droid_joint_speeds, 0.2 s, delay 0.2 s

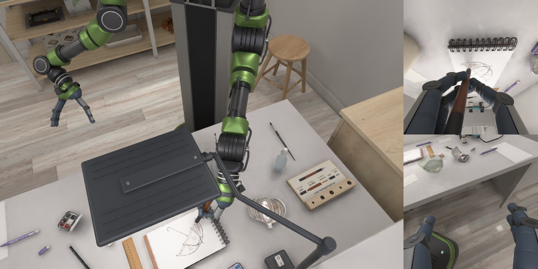R joints 58 1 65 43 -110 -14, 380 -370 94, 66 35 -67, 45 -89 -3, 126, tips 0 -75 146, 12 74 147, -12 74 147. L joints 11 -5 78 -4 -20 -134, 534 250 89, 40 -34 -85, 73 68 7, 0, tips 0 4 145, 12 -14 147, -12 -1 145. Torso joints 797. Base. Camera 829 384 922, -55 -25 -80, -38 93 -3

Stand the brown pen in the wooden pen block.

[0.00, 0.00, -0.01, 0.00, 0.00, 0.00, 0.00, 0.000, 0.000, 0.000, 0.000, 0.000, 0.000, 0.000, 0.000, 0.000, 0.03, -0.06, 0.12, 0.07, -0.06, -0.09, 1.00, 0.000, -0.009, -0.010, 0.000, 0.010, -0.006, 0.000, 0.011, -0.005, 0.000, 0.000, 0.000, 0.00]
